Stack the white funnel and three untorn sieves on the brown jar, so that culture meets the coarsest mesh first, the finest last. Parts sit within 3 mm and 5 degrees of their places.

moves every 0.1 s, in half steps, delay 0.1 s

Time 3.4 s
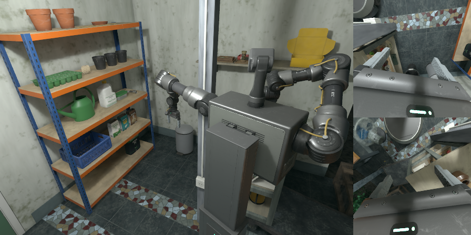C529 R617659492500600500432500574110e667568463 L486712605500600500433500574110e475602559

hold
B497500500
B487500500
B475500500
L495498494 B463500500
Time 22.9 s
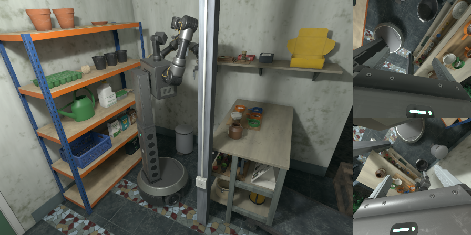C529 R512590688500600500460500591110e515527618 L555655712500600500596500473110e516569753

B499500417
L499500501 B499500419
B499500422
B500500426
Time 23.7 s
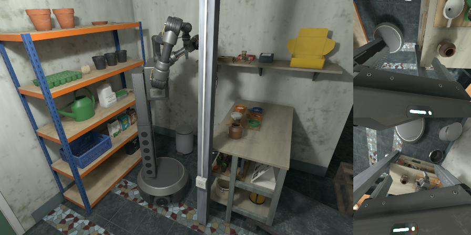C529 R516590656500600500503500600110e489527592 L565655659500600500575500434110e547570715

B499499455
L498500504 B499499463
R498500504 B500499470
B500499478
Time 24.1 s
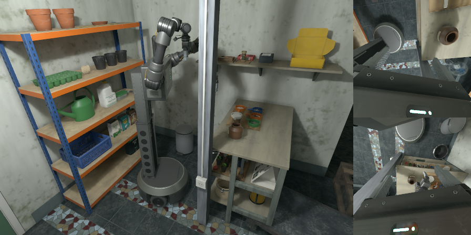C529 R514589647500600500516500599110e480527588 L563655644500600500566500425110e552570703

B500499486
L503500503
hold
hold
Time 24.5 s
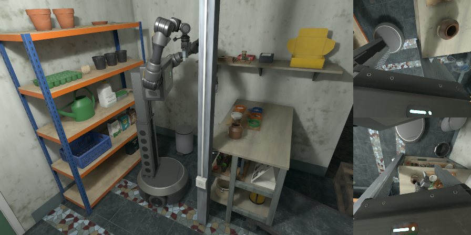C529 R513590645500600500520500598110e479527587 L563655640500600500564500423110e553570701

hold
hold
hold
B501500499
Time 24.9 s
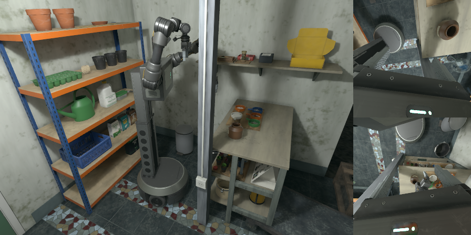C529 R513590645500600500519500598110e479527587 L562655641500600500564500423110e553570701

B509500489
B522499472
B532499460
R515504486 L512506489 B534499463
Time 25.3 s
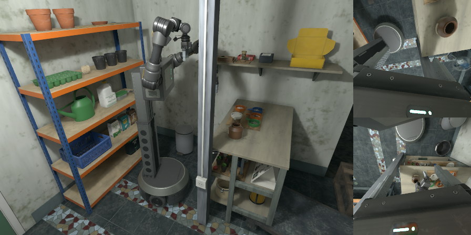C529 R516589641501600499526500597110e479527583 L565654633501600499558499419110e563569690

B527500473
B513500488
hold
R474494521
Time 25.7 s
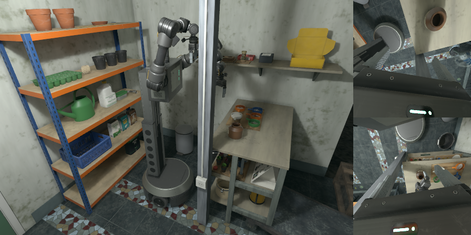C529 R529590630499600501532500595110e483527579 L576656619499600501553501415110e571569682

hold
hold
hold
hold
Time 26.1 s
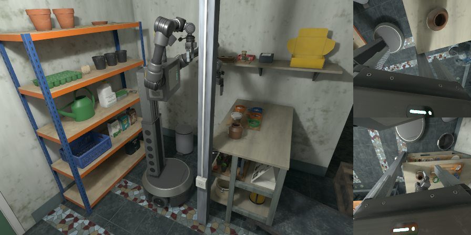C529 R522589634501600499532500595110e482527579 L571654622501600499553499415110e571569682

hold
hold
L490494509
hold
